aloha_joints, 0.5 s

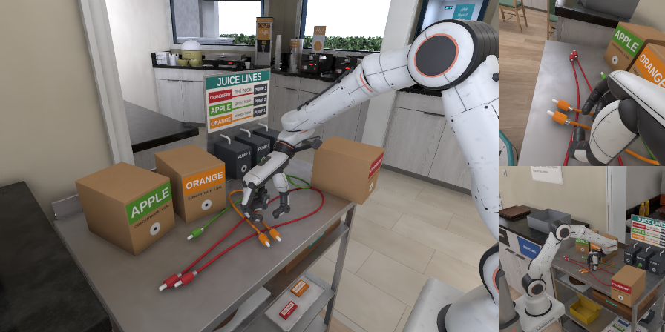R joints 15 30 96 -113 -85 111, 566 17 28, -31 14 -94, 43 90 0, 14, tips 25 41 155, 24 92 157, 9 61 105, -14 57 94, -30 55 85. Torso joints 466. Base. Camera 172 521 504, 62 -66 -44, -72 -69 2
[0.266, 0.532, 1.680, -1.975, -1.480, 1.933, 0.10, 0.025, 0.041, 0.155, 0.024, 0.092, 0.157, 0.009, 0.061, 0.105, -0.014, 0.057, 0.094, -0.030, 0.055, 0.085, 0.466, 0.000, 0.000, 0.000]

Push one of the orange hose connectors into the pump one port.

[0.273, 0.489, 1.797, -1.984, -1.395, 1.811, 0.10, 0.025, 0.042, 0.155, 0.024, 0.092, 0.157, 0.009, 0.062, 0.105, -0.014, 0.057, 0.094, -0.030, 0.055, 0.085, 0.466, 0.000, 0.000, 0.000]
